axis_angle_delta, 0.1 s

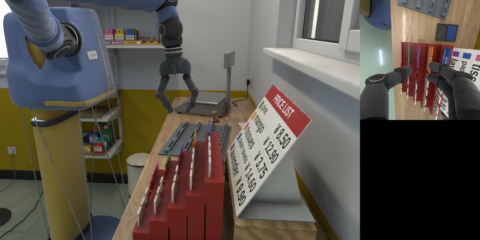R 696 -434 312, 9 2 -100, 98 17 9, 40, tips 0 -32 176, 15 30 178, -15 31 178. Base. Camera 950 -1421 586, -23 92 -30, 97 24 -1

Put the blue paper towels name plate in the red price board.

position: -3.7 -0.5 1.1; rotation: 0.08 1.00 0.02 0.6; gripper: 4.0; thumb: 0.0 0.0 0.0; index: 0.0 0.0 0.0; middle: 0.0 0.0 0.0
base: 0.0 0.0 0.0
